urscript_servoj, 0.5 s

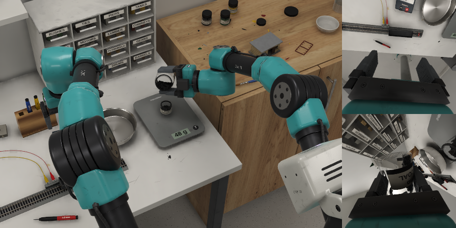R joints 3 64 57 80 46 -5, 867 -93 157, 57 79 -21, -46 11 -88, 59. L joints -9 39 78 -22 67 18, 710 247 293, 0 0 -100, 0 -100 0, 94. Camera -318 391 1437, 61 -26 -75, -38 -92 1
servoj([0.0549, 1.1166, 0.9990, 1.4031, 0.7950, -0.0863]) # right
rq_move(96) # right
servoj([-0.1550, 0.6890, 1.3663, -0.3764, 1.1697, 0.3181]) # left
rq_move(0) # left

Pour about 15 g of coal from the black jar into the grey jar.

servoj([-0.0465, 0.9650, 1.3555, 1.4887, 0.7918, 0.1959]) # right
rq_move(123) # right
